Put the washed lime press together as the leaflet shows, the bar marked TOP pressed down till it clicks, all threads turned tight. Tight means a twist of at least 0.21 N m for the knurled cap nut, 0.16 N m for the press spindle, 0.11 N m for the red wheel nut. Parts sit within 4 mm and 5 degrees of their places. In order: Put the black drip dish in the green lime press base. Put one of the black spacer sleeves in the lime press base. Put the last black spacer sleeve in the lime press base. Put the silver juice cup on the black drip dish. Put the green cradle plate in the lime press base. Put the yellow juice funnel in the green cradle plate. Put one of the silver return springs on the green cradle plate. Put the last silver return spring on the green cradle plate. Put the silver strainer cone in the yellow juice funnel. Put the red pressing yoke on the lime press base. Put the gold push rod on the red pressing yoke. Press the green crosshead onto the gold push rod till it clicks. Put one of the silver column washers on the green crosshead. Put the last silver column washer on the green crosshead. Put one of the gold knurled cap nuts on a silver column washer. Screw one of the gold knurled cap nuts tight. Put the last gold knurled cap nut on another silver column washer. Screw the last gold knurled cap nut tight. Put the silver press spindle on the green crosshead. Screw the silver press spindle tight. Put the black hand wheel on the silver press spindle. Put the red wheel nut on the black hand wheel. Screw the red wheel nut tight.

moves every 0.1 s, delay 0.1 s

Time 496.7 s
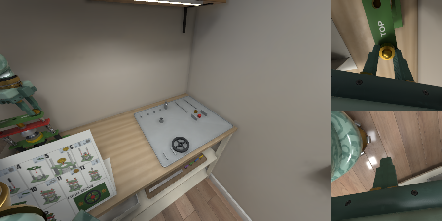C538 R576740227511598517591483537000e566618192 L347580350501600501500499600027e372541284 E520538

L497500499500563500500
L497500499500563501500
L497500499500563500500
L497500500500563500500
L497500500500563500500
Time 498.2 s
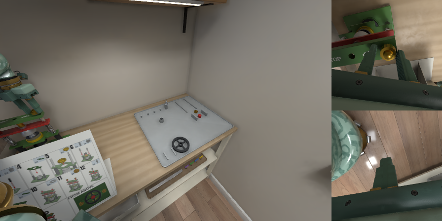C538 R576739227511598517591483537000e566618192 L346581349501600499598499522037e373542285 E520538

L500499500500438501500
L500500500500438501500
L500500500500438501500
L500499499500438500500
L500499499500438500500
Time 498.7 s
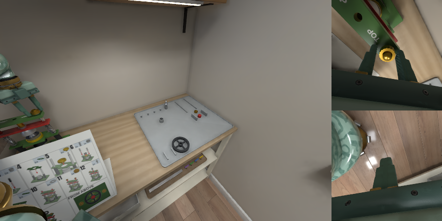C538 R576739227511598517591483537000e566618192 L346581349501600500522500597036e373542284 E520538

L500500500500438501500
L500500500500438501500
L501499500500438500500
L500499500500438500500
L500500500500438500500
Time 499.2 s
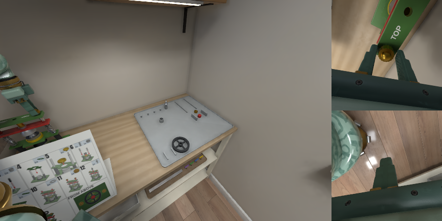C538 R576739227511598517591483537000e566618192 L346581349500600501422500562036e373541284 E520538

L500500500500438501500
L500499499500438501500
L500499499500438500500
L500500499501437500500
L500500500500437500500
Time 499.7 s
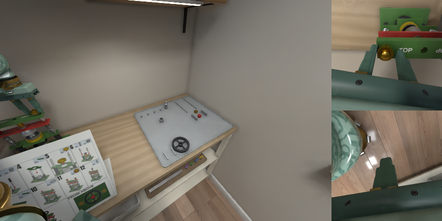C538 R576739227511598517591483537000e566618192 L346581349500600500410500457036e373541283 E520538

L500499500500438501500
L501499500500438501500
L500500499500438500500
L500500499501446500481
L500500500500488500500
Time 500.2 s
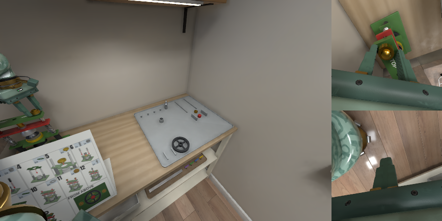C538 R576739227511598517591483537000e566618192 L346581349499600500501500400036e373541284 E520538

L500499500500533500500
L501499499500558500500
L500499499500563500500
L501499498500563499500
L500499498499563499500
